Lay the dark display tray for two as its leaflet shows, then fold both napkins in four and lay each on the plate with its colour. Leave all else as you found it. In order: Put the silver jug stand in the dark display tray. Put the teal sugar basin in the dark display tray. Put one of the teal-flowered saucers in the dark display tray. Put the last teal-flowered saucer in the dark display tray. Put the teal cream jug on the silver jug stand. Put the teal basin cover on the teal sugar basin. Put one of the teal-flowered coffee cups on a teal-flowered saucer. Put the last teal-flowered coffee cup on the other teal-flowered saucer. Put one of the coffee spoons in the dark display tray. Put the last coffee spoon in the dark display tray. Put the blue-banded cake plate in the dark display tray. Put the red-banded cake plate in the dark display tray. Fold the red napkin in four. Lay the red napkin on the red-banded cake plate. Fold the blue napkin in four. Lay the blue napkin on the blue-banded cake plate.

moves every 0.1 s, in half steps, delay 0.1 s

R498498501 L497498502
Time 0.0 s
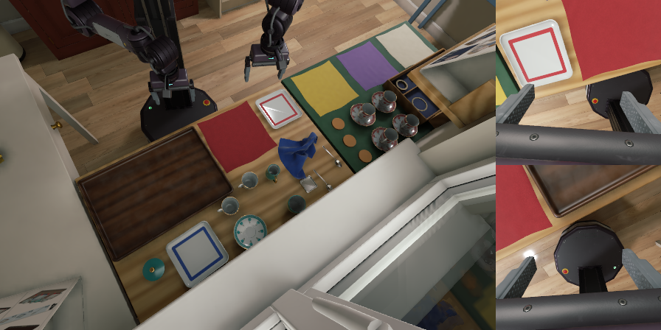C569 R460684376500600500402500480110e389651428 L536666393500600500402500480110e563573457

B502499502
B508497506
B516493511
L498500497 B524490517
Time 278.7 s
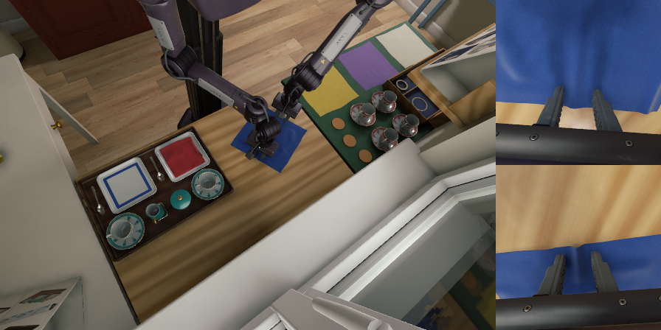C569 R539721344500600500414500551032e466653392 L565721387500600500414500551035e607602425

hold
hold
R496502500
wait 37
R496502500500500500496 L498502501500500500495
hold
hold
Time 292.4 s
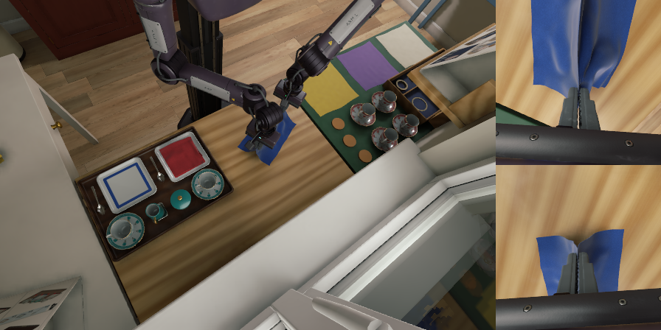C569 R537704345501600500414501552002e458653387 L563704389500600500414500552002e611593427

R481472512 L481472512
R477474512 L479474511
R478476514 L478474514
R476476515 L476476515
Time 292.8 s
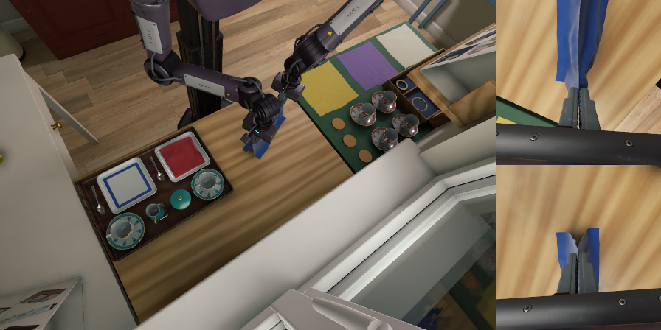C569 R533697347501600500414501551002e453652386 L559697391500600500414500552002e612590427

R476476515 L474476516
R476476515 L474476516
R476476515 L476476515
R478478514 L480478513
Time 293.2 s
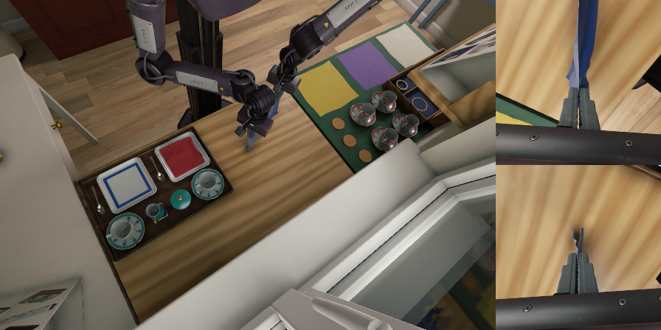C569 R528692350501600500414501551002e448652385 L554692394500600500414500552002e611589426

R483482510 L483482510e496490490
R490490506 L490490506e495492491
hold
L499500503
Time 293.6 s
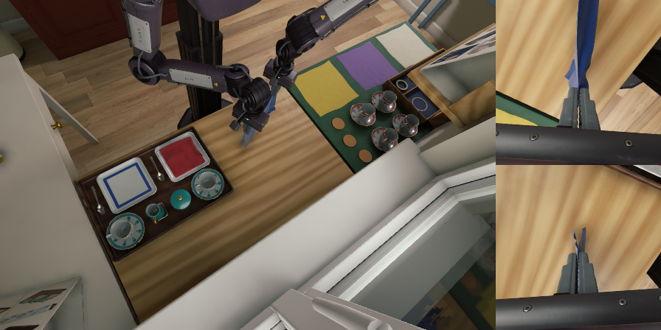C569 R524688352500600500414500552002e444651384 L551688396500600500414500552002e610588424

hold
hold
hold
hold
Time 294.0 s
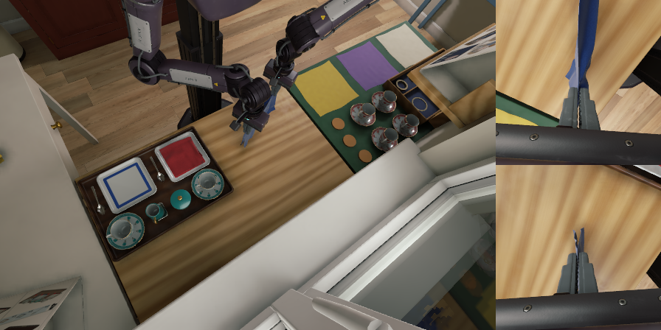C569 R524689352500600500414500552002e444651385 L551689396500600500414500552002e611588424

L497498502
hold
hold
hold
Re506502510
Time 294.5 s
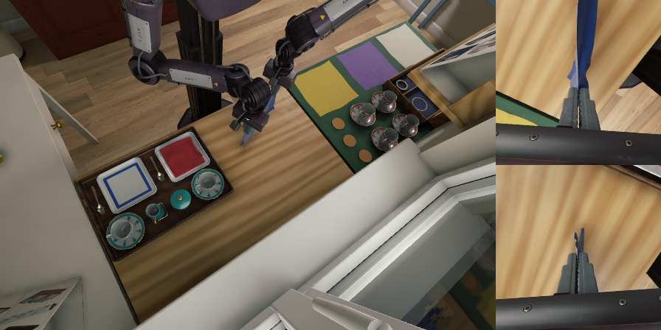C569 R524688352500600500414500552002e444651385 L550688396500600500414500552002e610588424

Re509504523
Re511504529
Re511502529
R498500501500500500500e513502525
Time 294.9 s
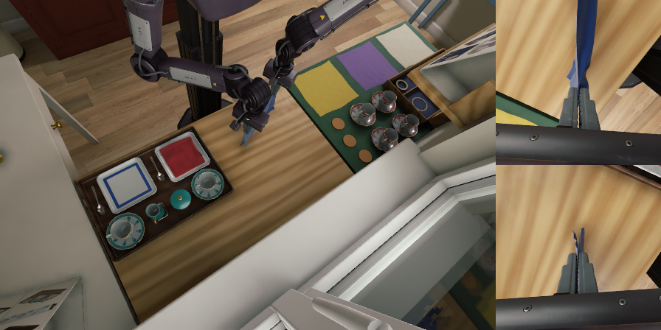C569 R524688352500600500414500551002e444651389 L550688396500600500414500552002e610588424

R505504497501500502500e521504515 L505506497
R513510494503500505500e532504502 L513512494500500504500
R520516490504500507500 L520518490502500508500
R522520486504500507500 L523520488504500507500
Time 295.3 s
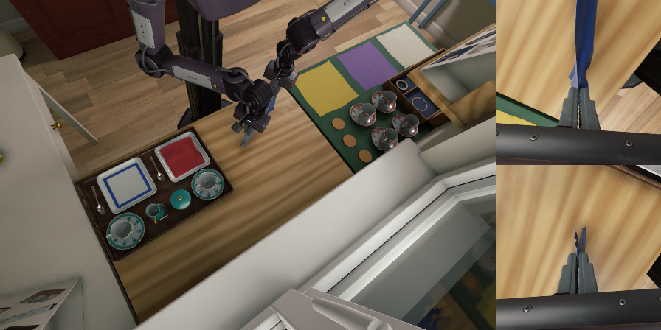C569 R526690351499600501414498551002e448652392 L552690395499600501414498552002e611588425

R522520486504500507500 L522522486504500507500
R520522487504500507500 L522522486504500507500
R521522489504500507500 L520522487505500509500
R520522487504500507500 L519520488505500509500
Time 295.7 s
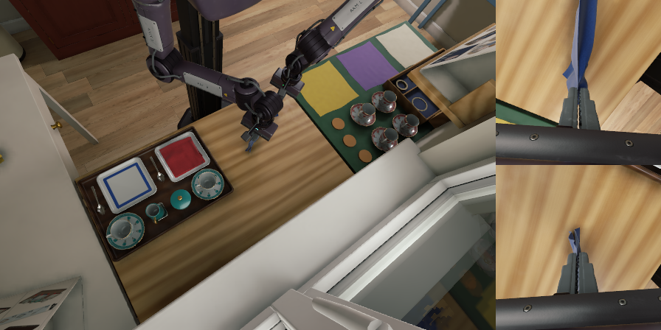C569 R531695348493600505415491551002e456653389 L557695392493600504415492552002e613589428

R520522487504500507500 L520522487505500509500
R520522487504500507500 L521522489504500507500
R520522487505500509500 L521522489504500507500
R521522489505500509500 L520522487505500509500
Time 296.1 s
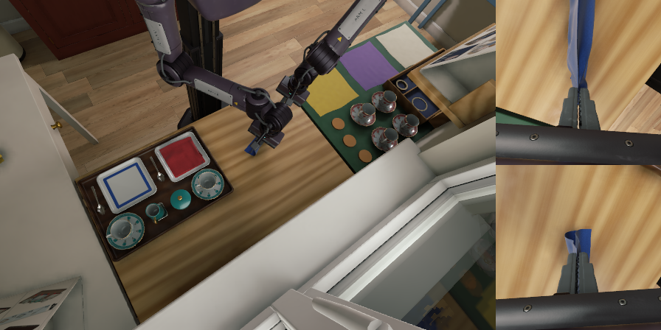C569 R536700345487599508415484551002e464652385 L562700389487599508416484551002e613591430

R519522488504500507500 L520524487505500509500
R519522488504500507500 L520524487504500507500
R520522487504500507500 L519522488504500507500
R520522487504500507500 L519522488505500509500
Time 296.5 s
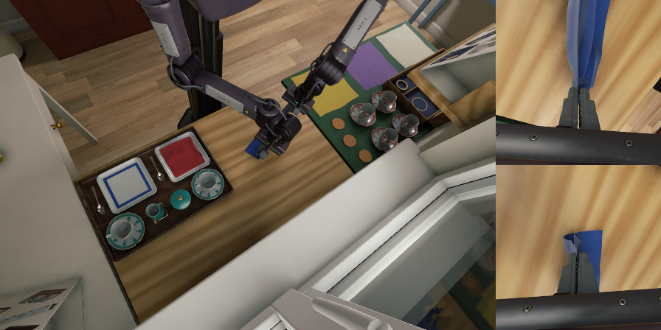C569 R541705342480597512417477550002e473651381 L567705386481597512417477550002e612594429

R519522488505500509500 L520524487504500510500
R520522487505500509500 L520522487502500508500
R520522487504500507500 L520522487504500507500
R520522487504500507500 L520522487507500507500e480510475
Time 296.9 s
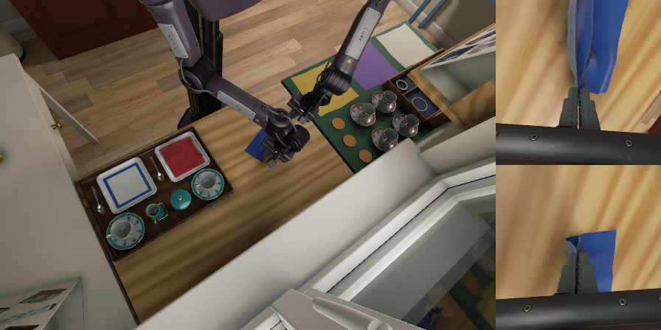C569 R546710339474595516418469549002e483647377 L572711383474595515418470550002e610597427

R519520488503500505500 L519518488504500507500e482510474
R517514490503500505500 L517514490503500505500
R514510492 L513512494502500503500
R512508493502500503500 L512510493502500503500
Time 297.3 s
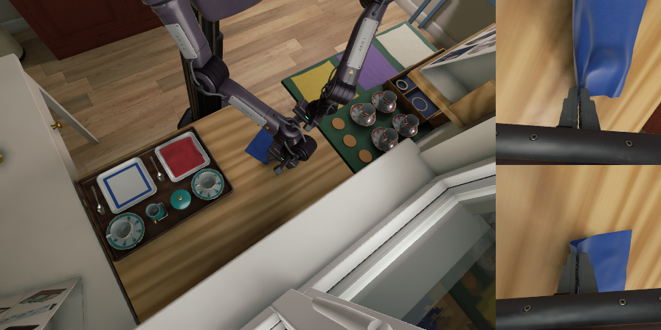C569 R550715337469593519420464548002e492642372 L576715380469593519420464548002e607599423

R510510494 L512510493502500503500
R512508493502500503500 L512510493502500503500
R512508493 L512508493
R510506494501500502500 L510506494501500502500
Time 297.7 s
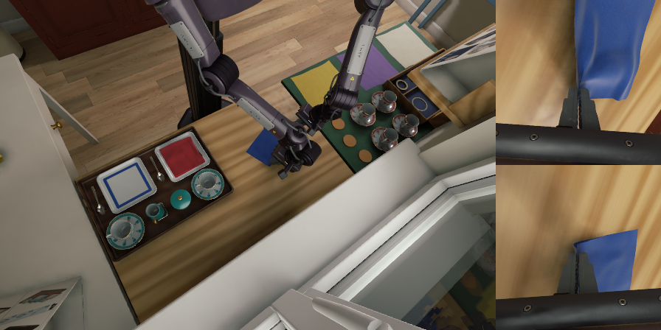C569 R553718335466592521421461547002e499637369 L579718378466592520421461548002e604602420

R503502498 L505504497
hold
hold
hold
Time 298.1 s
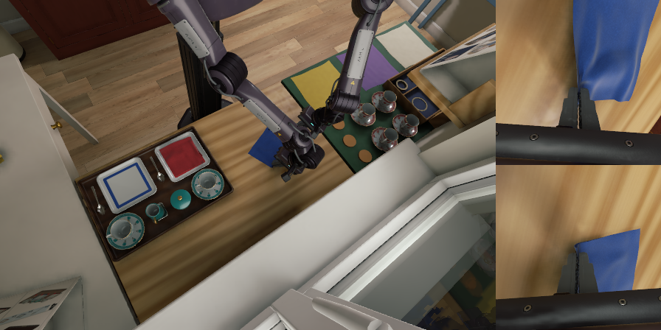C569 R556719334466591521422460547002e503633367 L581719377465592521422460548002e602603418

hold
hold
R494496501 L500496500
hold
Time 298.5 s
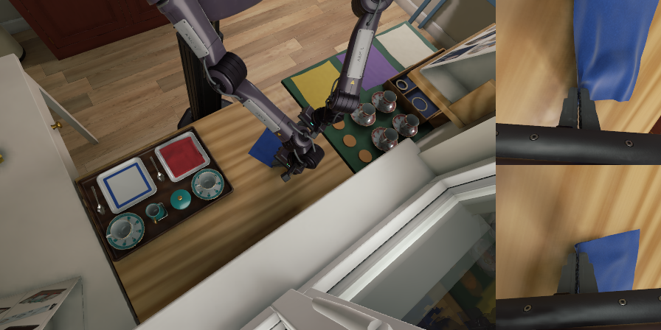C569 R555719334466592521422460547002e503633367 L581719377465592520422460548002e602603418

hold
hold
R498496501 L502500499
R502496499 L509500495501500502500
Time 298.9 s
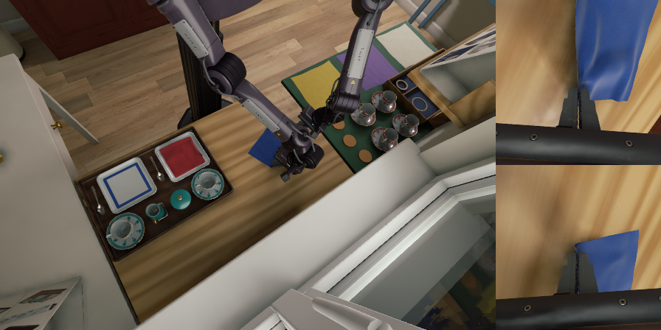C569 R555719334466591521422460547002e502633367 L581719377465592520422460548002e602602418

R503498498499500498500 L510498494
R502498496 L510496494
R501496497498500497500 L510498494
R502496499 L512498493
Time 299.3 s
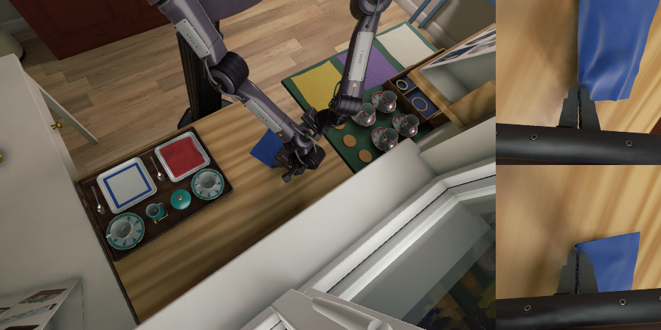C569 R557719333467592521421461547002e504632366 L584719375465591521422459547002e601603417

R502498499 L510498494
R503496498499500498500 L509498495
L506498499
hold
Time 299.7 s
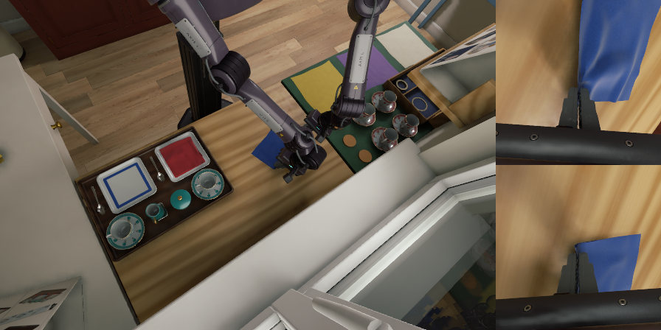C569 R558719332468593520421462548002e505631366 L587719374465591521422459547002e599604415

hold
hold
hold
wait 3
R497496499500500500510 L498498504502500499510
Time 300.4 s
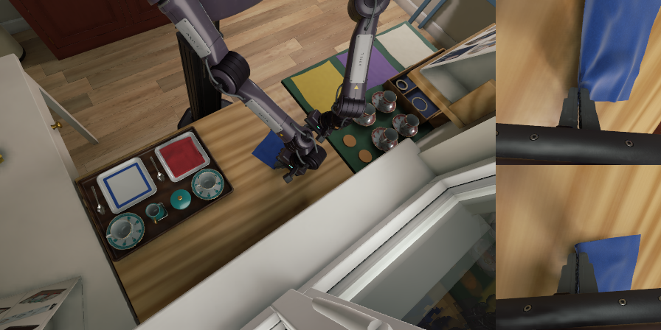C569 R558719332468593520421462548002e505631366 L587719374465591521422459547002e599603415

L499498503
R500494500 L502496499
R500496500499500498511 L502496499499500498516
R500494500 L500496500
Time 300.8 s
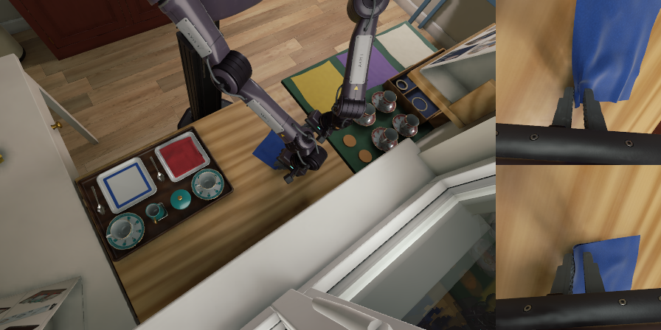C569 R559719331468593520421462548017e506629365 L588718373465591521422459547018e598604414

R498496501 L501498502
hold
R497496502
hold
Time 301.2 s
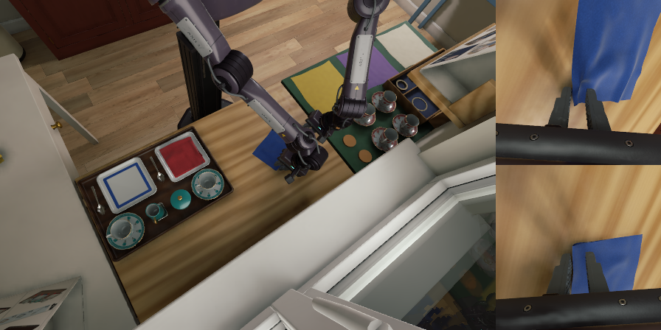C569 R559719331468593520421463548018e507629365 L588718373466592521422460547018e598603414

L497496502
hold
hold
R493496504
hold
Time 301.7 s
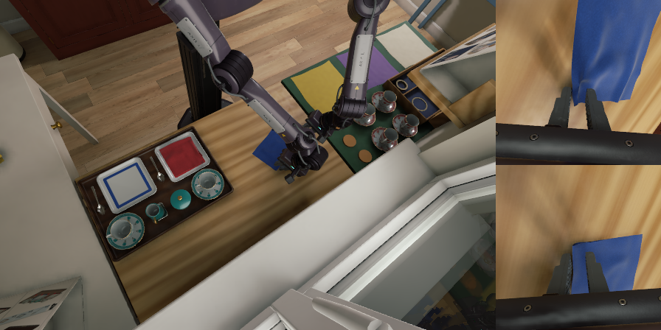C569 R559718331468593520421463548018e507629365 L588718373466592521422460547018e598603414

hold
hold
R497486499500500500503 L500490500
R502478499500500500504 L503482498500500500504
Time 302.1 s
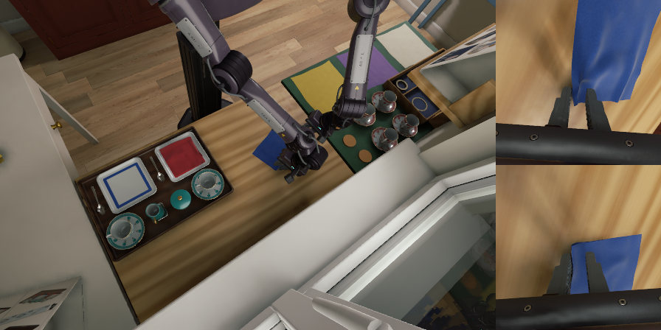C569 R559718331468593520421463548018e506629365 L588718373466592521422460547018e598603414

R503474498 L505476497
R503474498500500500506 L505474497500500500506
R499474498500498500500 L503474498
R497474502499494498500 L500476500497504499505
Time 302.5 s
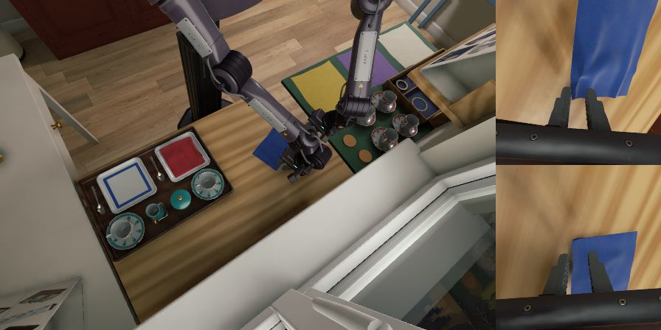C569 R561714331468593520421463548024e506629365 L590714372466592521422460547021e600601414

R491478508497486495500 L497478495494514499500
R486480516496476493504 L495480491492524495500
R483482518495472491500 L492482491491528494500
R481482519495472491500 L492480491490528495504
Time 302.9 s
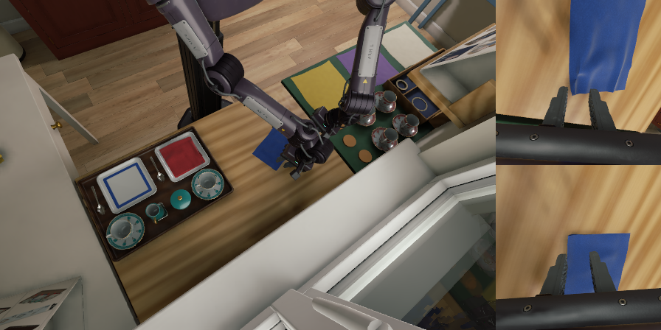C569 R560709332469594514415466540028e500636368 L590710371469593521426463556026e602597415

R482484520498472492500 L490482492490528495500
R484484519498470492505 L492482491490528495500
R484484519495470491500 L490482492490528495500
R482484520495472491500 L490482492490526495504
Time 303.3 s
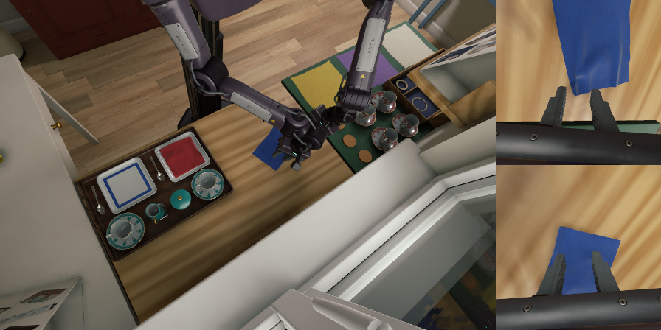C569 R557706336474596505406473520033e489643373 L588706368477595519439471574030e602592414

R482484520496472490500 L491484494491526494500
R483484522496472490503 L491484494491528494500
R484486524496472493500 L488486491490530495500
R487488524496470493500 L487488490490530499503
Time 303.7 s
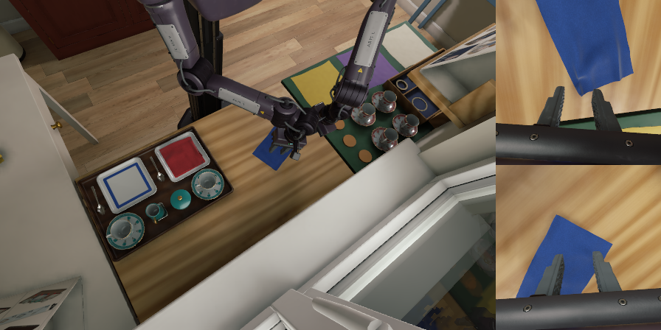C569 R553702341481598496402481500036e479648376 L587703366485598516455479587034e603587413

R491490527498470492500 L487490487492532502500
R494492529499470491503 L485490483493534504500e490502487
R497492533499468491500 L482492483494534506500e488504488
R494494532499468491500 L483492484494534506500e487498487
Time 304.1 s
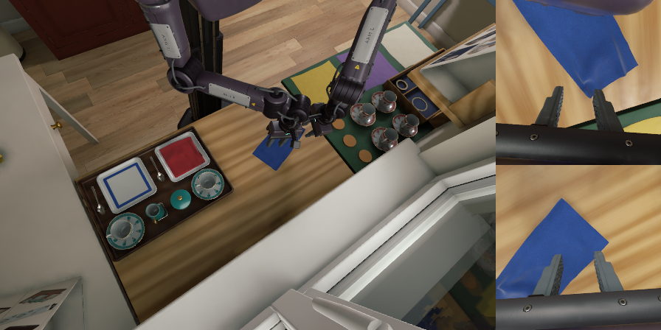C569 R552700346488599491403486478039e471650379 L584700363488598513478485596037e602585412

R494494532500470493500 L482492483494536506500e485500488
R497492533499470494500 L482492483494536506503e488508491
R497494533498468492500 L483494484494534506500
R495494534499468491503 L483494484493534504504
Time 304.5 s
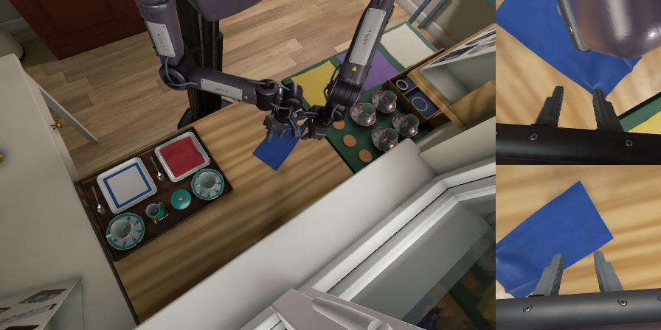C569 R551699353497599488411492455039e465652382 L580699359487598512505488599037e600585410

R495494534499470491500 L481494484493536504500
R495494534499470491504 L482494485494536506504
R495494534499468491500 L483494484494534506500
R495494534498468492500 L483492484494534506500e487506490
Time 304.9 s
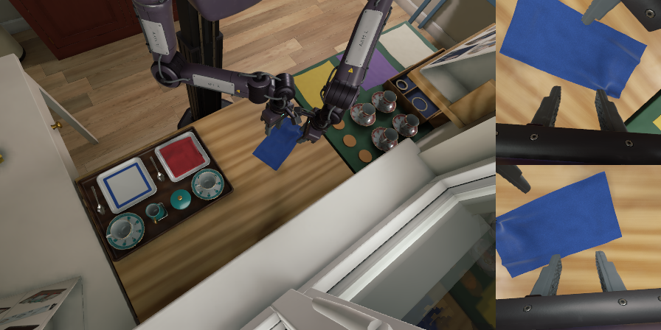C569 R550698360507599487424497435043e458652385 L577698355486598511532494594043e597584407

R495496534499470494500 L483492484494534506500e487508490
R497496530500472493500 L485494488496532505500
R497496518500484496500 L490496492497520502500
hold
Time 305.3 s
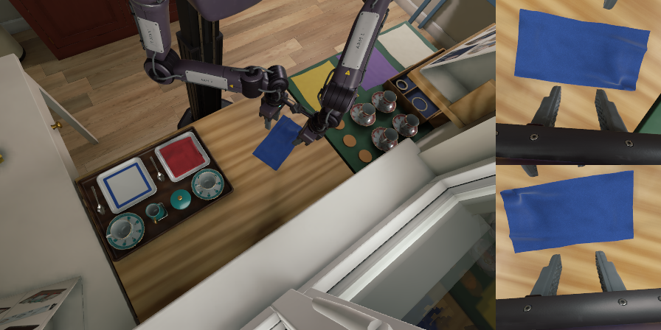C569 R549697367515598489441500419043e453652388 L574697352484598511555499583043e594584404

R499498503500500500500
R501500502
hold
hold
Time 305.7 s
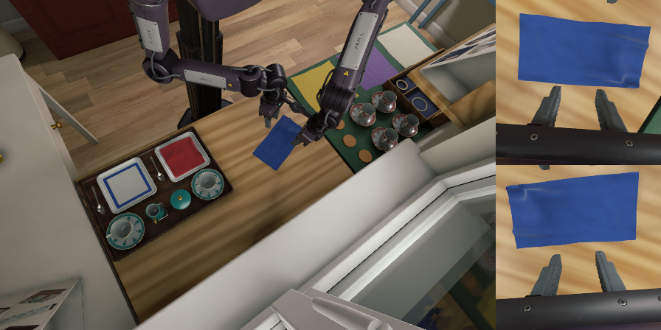C569 R549697368516598489443500418043e452652388 L573697351485598511558500582043e594584404

hold
R502500499 L501498502
hold
hold
R499500503 L499500503
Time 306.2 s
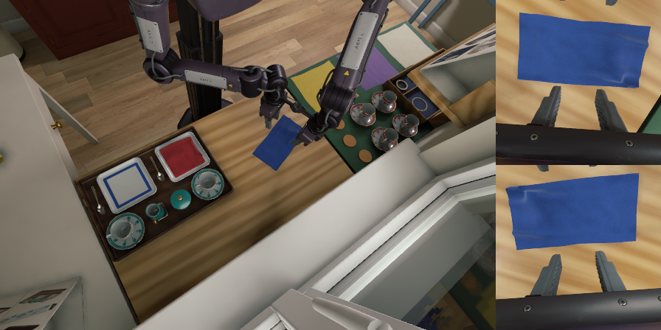C569 R550697368516598489442500418043e453652388 L574697351485598511557500582043e594584404

hold
R498500501
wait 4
R502508499 L497508502
R503520498 L495518503
